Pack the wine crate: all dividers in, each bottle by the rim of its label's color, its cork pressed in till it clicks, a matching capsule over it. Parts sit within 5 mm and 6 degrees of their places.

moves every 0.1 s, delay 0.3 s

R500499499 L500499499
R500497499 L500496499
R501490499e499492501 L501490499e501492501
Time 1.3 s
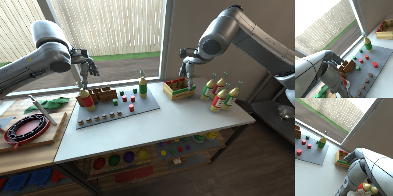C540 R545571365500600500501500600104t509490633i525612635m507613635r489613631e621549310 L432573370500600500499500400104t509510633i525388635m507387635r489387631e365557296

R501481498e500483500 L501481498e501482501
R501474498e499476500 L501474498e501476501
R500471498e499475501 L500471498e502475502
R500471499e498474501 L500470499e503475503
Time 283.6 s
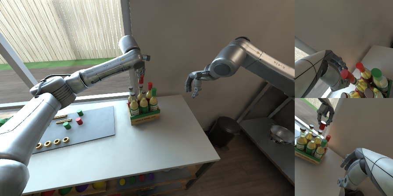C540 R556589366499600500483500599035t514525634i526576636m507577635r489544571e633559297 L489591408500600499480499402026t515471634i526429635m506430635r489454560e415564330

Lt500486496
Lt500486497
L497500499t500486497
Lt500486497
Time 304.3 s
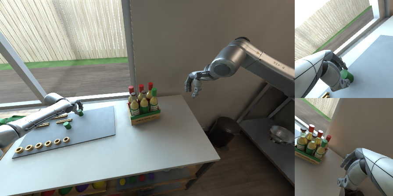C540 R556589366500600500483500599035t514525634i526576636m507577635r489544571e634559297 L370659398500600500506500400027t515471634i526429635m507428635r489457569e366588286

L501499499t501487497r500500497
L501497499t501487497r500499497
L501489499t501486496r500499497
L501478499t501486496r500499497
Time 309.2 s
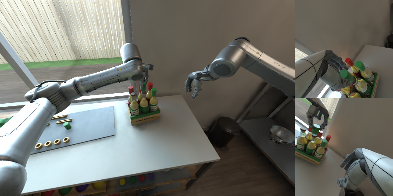C540 R556589366499600500483500599035t514525634i526576636m507577635r489544571e633559297 L494593392500600500475500403026t515470634i526429635m507428635r489453560e410567328

L499520499t500486496
L499520499t500486496
L499519499t500486496
L499514498t500486496
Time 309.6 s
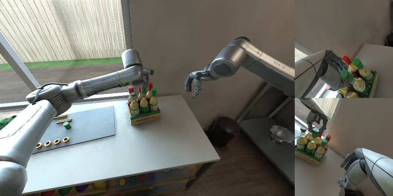C540 R556589366499600500483500599035t514525634i526576636m507577635r489544571e633559297 L494600392500600500475500403026t515470634i526429635m507428635r489453560e410571327

L499507498t500486496
Lt500486497
Lt500486497
Lt500486497
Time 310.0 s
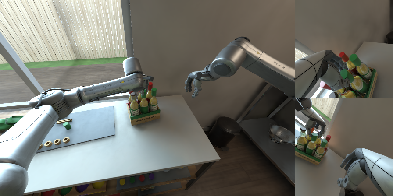C540 R556589366499600500483500599035t514525634i526576636m507577635r489544571e633559297 L494608392500600500475500403026t515470634i526429635m507428635r489453560e410576326

Lt500492498i499504499m500503499
L499499499t500499500i500501500m500501500
L499498499t500501500i500499500m500499500
hold
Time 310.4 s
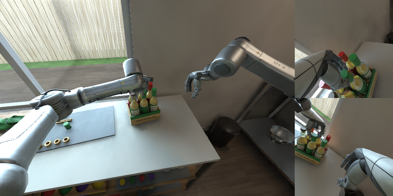C540 R556589366499600500483500599035t514525634i526576636m507577635r489544571e633559297 L494608392500600500475500403026t515470634i526429635m507428635r489453560e409576326

Lt500500499i500499500m500499500
Lt500501500i500499500m500499500
Lt499504500i500495500m500495500
Lt499505500i500494500m500495500r500502505
Lt499503500r500501506
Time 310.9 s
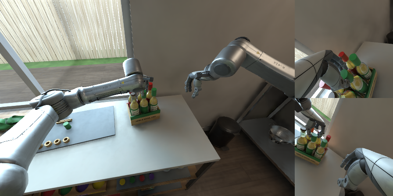C540 R556589366499600500483500599035t514525634i526576636m507577635r489544571e633559297 L494608392500600500475500403029t515472634i526428636m507426635r489453560e409576326

Lm500499500r500501506
L499495499t500502500i500498500m500499500r500501506
L499486499t499504500i500496500m500497500
L497475498500499500500r500501503
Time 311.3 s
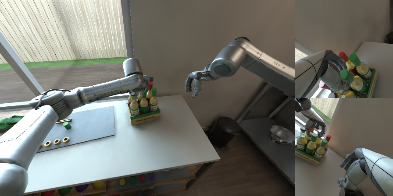C540 R556589366499600500483500599035t514525634i526576636m507577635r489544571e633559297 L494608392500600500475500403039t514477634i526422636m507421635r489455564e409576326

L494465498500498500500
L484466496500496500500
L466476493500495500500r500500501e477485494
L452492490499494500500
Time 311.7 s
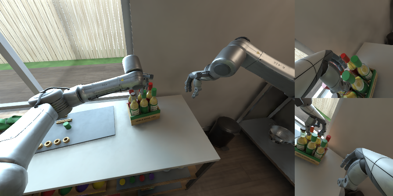C540 R556589366499600500483500599035t514525634i526576636m507577635r489544571e633559297 L494603392500600500475500403045t514480634i526418636m507419635r489456570e409573327

L445505490499495500500
L445514490500495500500
L445516490500495500500
L446516489499495501500
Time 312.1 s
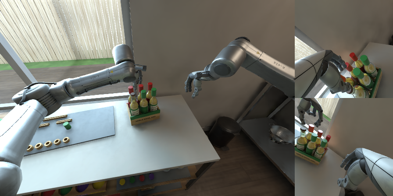C540 R556589366499600500483500599035t514525634i526576636m507577635r489544571e633559297 L482593389500600501482501402047t513481634i526418636m507418635r489456571e400568324

L446515489499495501500e462502470
L446516489500496500500
L446516490500495500500
L446516490500495500500
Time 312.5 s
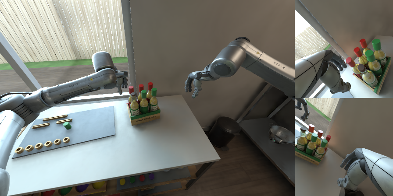C540 R556589366499600500483500599035t514525634i526576636m507577635r489544571e634559297 L460600386500600500488500401047t513481634i526418636m507418635r489456572e384571313

L447516490499495500500
L447515489499495500500
L447515489500495501500
L446515489500496501500e477491466
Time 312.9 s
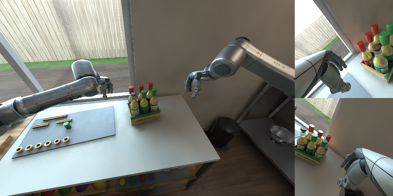C540 R556589366499600500483500599035t514525634i526576636m507577635r489544571e634559297 L438606382500600501495501400047t513481634i526418636m507418635r489456572e369572299

L446516489500496500500e479489466
L447515490500495500500
L448515490500495500500
L447515490500495500500
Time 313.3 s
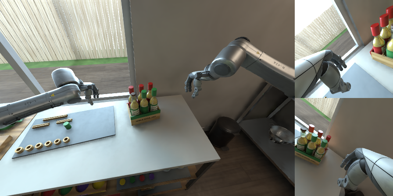C540 R556589366499600500483500599035t514525634i526576636m507577635r489544571e634559297 L419612378500600500501500400047t513481634i526418636m507418635r489456572e358570284

L447515489500495500500
L447516489500495501500
L448517490501495501500
L451522490501495500500
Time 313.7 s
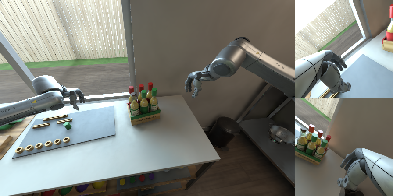C540 R556589366499600500483500599035t514525634i526576636m507577635r489544571e634559297 L394620374500600500508500400047t513481634i526418636m507418635r489456572e351565271

L456530491500495500500
L465537492500496500500e500513496
L475543495e502520499
L485541496
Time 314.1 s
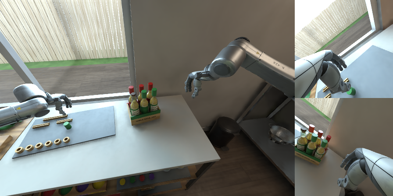C540 R556589366499600500483500599035t514525634i526576636m507577635r489544571e634559297 L375626371500600500514500401047t513481634i526418636m507418635r489456572e348562261

L494533497
L499520498
L501509499
hold
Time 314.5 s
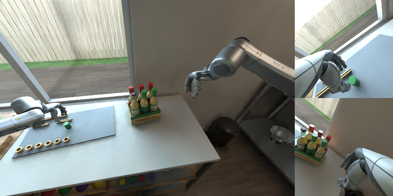C540 R556589366500600500483500599035t514525634i526576636m507577635r489544571e634559297 L361644368501600500518500402047t513481634i526418636m507418635r489456572e348568259

hold
hold
hold
hold
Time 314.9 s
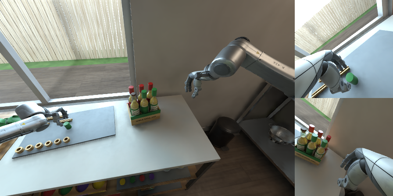C540 R556589366500600500483500599035t514525634i526576636m507577635r489544571e634559297 L361650368500600500518500402047t513481634i526418636m507418635r489456572e349572259

L503498499
hold
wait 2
L501504499t501497500i500504500m500503500
L501510499t501494500i500506500m500505500
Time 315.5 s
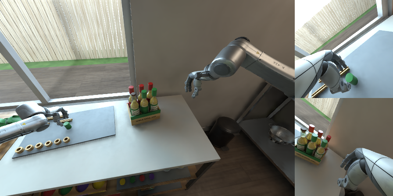C540 R556589366500600500483500599035t514525634i526576636m507577635r489544571e634559297 L361650368500600500518500402047t513481634i526418636m507418635r489456572e349572259

L501515499i500506500
L500517499t501495500i500506500m500505500
L500515499t501496500i500506500m500505500
L501513498t501496500i500506500m500505500
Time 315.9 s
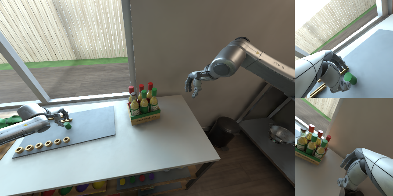C540 R556589366500600500483500599035t514525634i526576636m507577635r489544571e634559297 L361652368500600500518500402042t514478634i526421636m507421635r489456572e349574260

Lt501496500i500506500m500505500
L501502499t500501500i499502500m500505500
Lt500496499i499503499m500501499r500500499
L501499499t501489497i499505498m500502498r500500497
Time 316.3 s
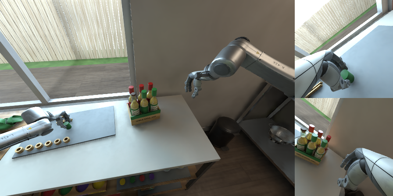C540 R556589366500600500483500599035t514525634i526576636m507577635r489544571e634559297 L361659368500600500518500402030t515473634i526428636m507427635r489456572e351579260

Lt502483496i499507498m499504498
Lt501485496r500500497
Lt501486497i499508498m500506498r500500497
Lt501487497r500500497
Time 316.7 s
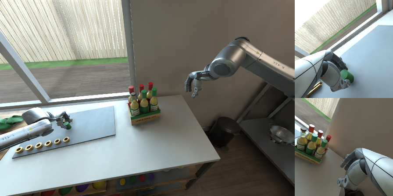C540 R556589366500600500483500599035t514525634i526576636m507577635r489544571e634559297 L361659368500600500518500402027t515472634i526430636m507428635r489456570e351580260

L501497499t501487497r500500497
L501489499t501487497r500500497
L502478500t501486497r500499497
L508465501500502501500t501486497r500499497
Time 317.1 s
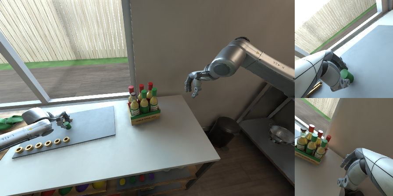C540 R556589366500600500483500599035t514525634i526576636m507577635r489544571e634559297 L361659368500600500518500402026t515471634i526430636m507428635r489456566e351579260

L517457501500504501500t500486497
L530457503500505500500t500486497r500499498
L540463505500504500500t500486496
L547469506499504500500t500486496r499499499e504494517
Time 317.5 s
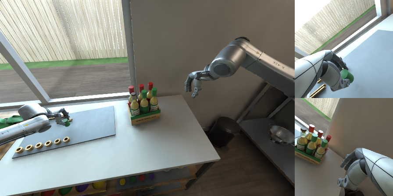C540 R556589366500600500483500599035t514525634i526576636m507577635r489544571e634559297 L363649369500600500517500401026t515471634i526430636m507428635r489455562e350575260

L550472507499504500500t500486496r499499499e506498521
L551473507500505499500t500487497
L551475507500504499500t500487497
L551475507500504500500t500487497
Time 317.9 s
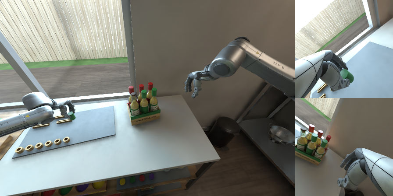C540 R556589366500600500483500599035t514525634i526576636m507577635r489544571e634559297 L380635371499600500511500401026t515471634i526430636m507428635r489454561e349569263

L551474507500504500500t500486497
L551474506500505500500t500486497
L551474506499505500500t500486497
L551475507499504500500t500486496
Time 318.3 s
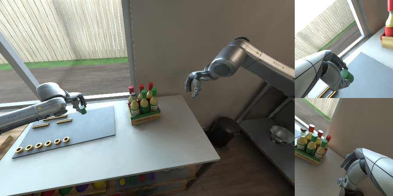C540 R556589366500600500483500599035t514525634i526576636m507577635r489544571e634559297 L400625374500600500505500400026t515471634i526430636m507428635r488454560e353570272

L551474507500504500500t500486496e521501536
L550474507500504499500t500486496
L550474507500504499500t500487497
L550475506500504500500t500487497
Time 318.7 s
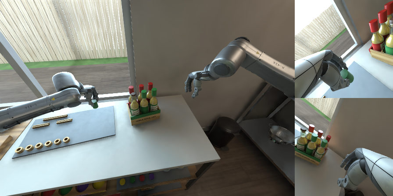C540 R556589366500600500483500599035t514525634i526576636m507577635r489544571e634559297 L421615378499600500499500400026t515471634i526430636m507428635r488454560e359572284

L550475506500504500500t500487497
L550474507500504500500t500486497
L550474507500505500500t500486497
L550474506500505500500t500486497e536490533
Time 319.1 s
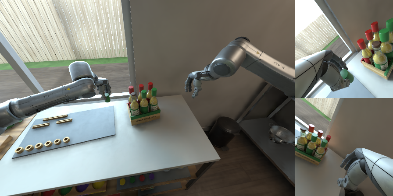C540 R556589366500600500483500599035t514525634i526576636m507577635r489544571e634559297 L441605381500600500493500400026t515471634i526430636m507428635r488454560e369572299

L550475506501504499500t500486496e537488531
L548478506501504499500t500486496
L543484505500504500500t500486496
L530497503t500487497
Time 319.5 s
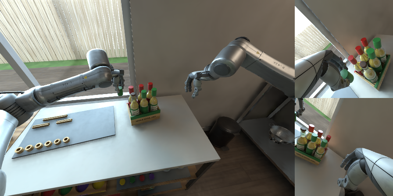C540 R556589366500600500483500599035t514525634i526576636m507577635r489544571e634559297 L462595384499600499487499401026t515471634i526430636m507428635r488454560e383569313

L515509501t500487497
L503510500501500499500t500487497
L499504499t500486497
Lt500486497
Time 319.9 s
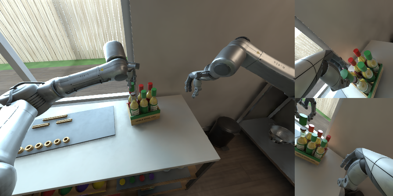C540 R556589366499600500483500599035t514525634i526576636m507577635r489544571e633559297 L477591386499600499483499401026t515471634i526430636m507428635r488454560e396565322

Lt500486497
Lt500486496
Lt500486496
Lt500486496
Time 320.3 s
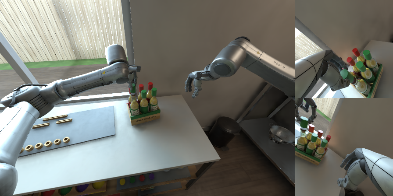C540 R556589366499600500483500599035t514525634i526576636m507577635r489544571e634559297 L478593386500600500483500401026t515471634i526430636m507428635r488454560e397568322

L498500498t500487497
Lt499487497
Lt499487497
L499499499t499486497m499505499
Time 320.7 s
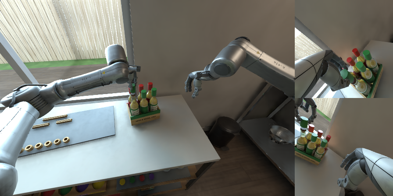C540 R556589366499600500483500599035t514525634i526576636m507577635r489544571e633559297 L478593386500600500483500401026t515471634i526430636m507428635r488454560e397568322

Lt499486497
L499502499t499486496
L500508498t499487496
L501514498t499487496
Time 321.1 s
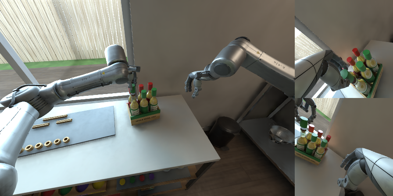C540 R556589366499600500483500599035t514525634i526576636m507577635r489544571e633559297 L478593386500600500483500401026t515471634i526430636m507428635r488454560e396568322

L500517498t499487496
L499519499t499487497
L499520499t499487497
L499520499t499487497
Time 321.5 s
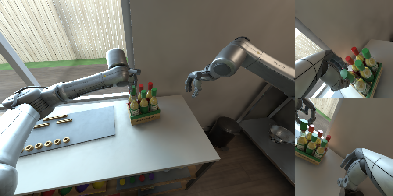C540 R556589366499600500483500599035t514525634i526576636m507577635r489544571e633559297 L478597386500600500483500401026t515471634i526430636m506428635r488454560e396570322

L499518499t499486497
L500513499t499487497
Lt499487497
L500501498t499487497
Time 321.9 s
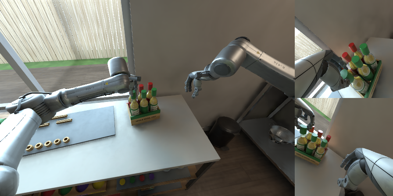C540 R556589366499600500483500599035t514525634i526576636m507577635r489544571e633559297 L478605386500600500483500401026t515471634i526430636m506428635r488454560e396575320

Lt499487496
Lt498487496
Lt498487497
Lt499490498i499506499m500504499
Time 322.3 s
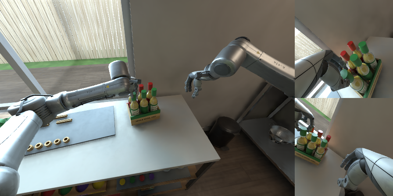C540 R556589366499600500483500599035t514525634i526576636m507577635r489544571e633559297 L478608386500600500483500401026t515471634i526430636m506428635r488454560e396577320

L499499499t499497500i500502500m500501500
L499498499t500501500i500499500m500499500
hold
Li500499500m500499500
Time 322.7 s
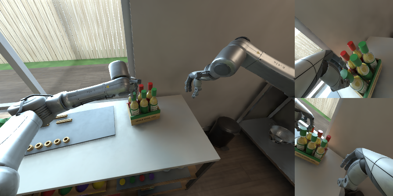C540 R556589366499600500483500599035t514525634i526576636m507577635r489544571e633559297 L478608386500600500483500401026t515471634i526430636m506428635r488454560e396577320

Lt500500499i500499500m500499500
Lt500503500i500497500m500497500
Lt499506500i500493500m500495500r500501503
Lt499504501r500501505
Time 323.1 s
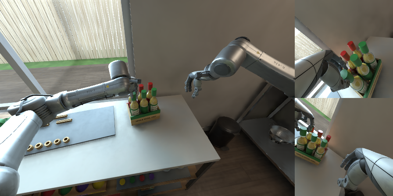C540 R556589366499600500483500599035t514525634i526576636m507577635r489544571e633559297 L478608386500600500483500401030t515473634i526428636m506427635r488454560e396577320

Lt500501500i499497499r501501506
L499498499r501501506
L499490499r500501505
L499479498r500501505
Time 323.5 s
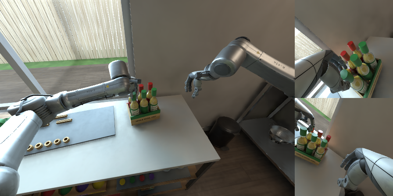C540 R556589366499600500483500599035t514525634i526576636m507577635r489544571e633559297 L478608386500600500483500401040t514478634i526422636m506422635r489455564e396577320

L496469493r500501503e496480503
L490465486
L478469474
L469478463
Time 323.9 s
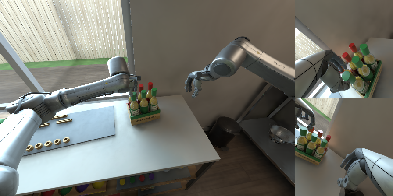C540 R556589366499600500483500599035t514525634i526576636m507577635r489544571e633559297 L478603386500600500483500401039t514476634i525422635m506422635r489456570e396575320

L464483457
L464484456
L465485457
L468486461
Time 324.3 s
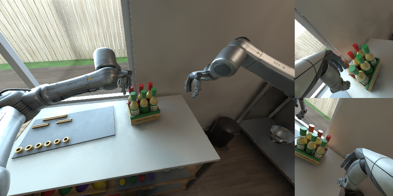C540 R556589366499600500483500599035t514525634i526576636m507577635r489544571e633559297 L469592375500600501483501401039t514476634i525422635m506422635r489456571e387568316

L475489469
L483492478
L491496488
hold
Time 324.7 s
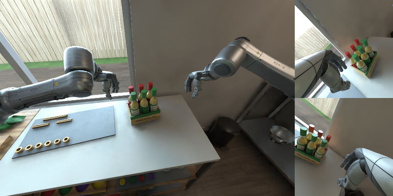C540 R556589366499600500483500599035t514525634i526576636m507577635r489544571e634559297 L457586360500600501483501401039t514476634i525422635m506422635r489456571e372564305

hold
hold
hold
hold
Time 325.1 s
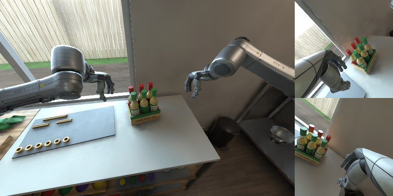C540 R556589366499600500483500599035t514525634i526576636m507577635r489544571e634559297 L452584355500600500483501401039t514476634i525422635m506422635r489456571e367561300

hold
hold
hold
hold
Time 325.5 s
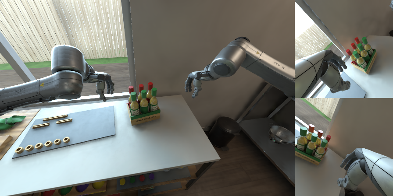C540 R556589366499600500483500599035t514525634i526576636m507577635r489544571e634559297 L452584354500600500483500401039t514476634i525422635m506422635r489456571e368561300

hold
hold
hold
hold
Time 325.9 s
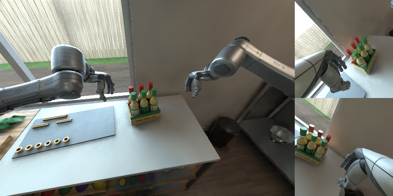C540 R556589366499600500483500599035t514525634i526576636m507577635r489544571e634559297 L452584354500600500483500401039t514476634i525422635m506422635r489456571e368561300

done
